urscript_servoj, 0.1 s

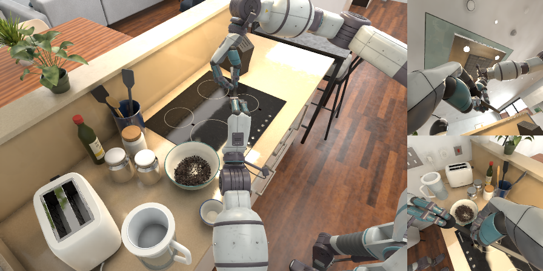R joints 101 40 -73 91 -73 82 -157, 665 -61 335, -52 13 -84, 70 63 -33, 0, tips 22 51 151, 30 65 152, 5 69 154. L joints 37 48 -38 125 51 16 5, 592 27 330, 58 -81 -10, -7 8 -99, 2, tips 21 -45 152, 29 -68 154, 6 -67 154. Torso joints 542. Camera 328 578 861, 39 -54 -75, -81 -59 0
servoj([1.7656, 0.6910, -1.2826, 1.5967, -1.2823, 1.4342, -2.7350]) # right
rq_move(255) # right
set_thumb([0.022, 0.051, 0.151]) # right
set_index([0.030, 0.065, 0.152]) # right
set_middle([0.005, 0.069, 0.154]) # right
servoj([0.6402, 0.8382, -0.6695, 2.1826, 0.8817, 0.2759, 0.0876]) # left
rq_move(251) # left
set_thumb([0.021, -0.045, 0.152]) # left
set_index([0.029, -0.068, 0.154]) # left
set_middle([0.006, -0.067, 0.154]) # left
set_torso([0.542])

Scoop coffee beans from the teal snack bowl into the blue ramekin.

servoj([1.7665, 0.6900, -1.2829, 1.5956, -1.2827, 1.4354, -2.7354]) # right
rq_move(218) # right
set_thumb([0.022, 0.032, 0.153]) # right
set_index([0.030, 0.082, 0.154]) # right
set_middle([0.005, 0.078, 0.154]) # right
servoj([0.6402, 0.8415, -0.6698, 2.1837, 0.8822, 0.2765, 0.0895]) # left
rq_move(255) # left
set_thumb([0.025, -0.075, 0.139]) # left
set_index([0.029, -0.048, 0.145]) # left
set_middle([0.007, -0.057, 0.148]) # left
